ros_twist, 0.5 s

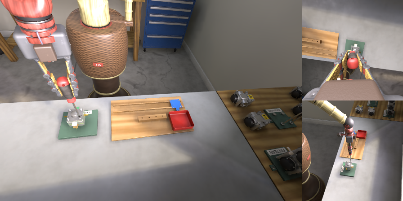R 632 -9 257, 3 -2 -100, 28 -96 3, 31. Camera 952 172 601, -61 17 -77, 12 98 13

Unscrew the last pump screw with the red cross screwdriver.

twist: {linear: {x: 0.004, y: 0.000, z: 0.000}, angular: {x: 0.03, y: -0.01, z: -2.24}}
gripper: {position: 0.022}
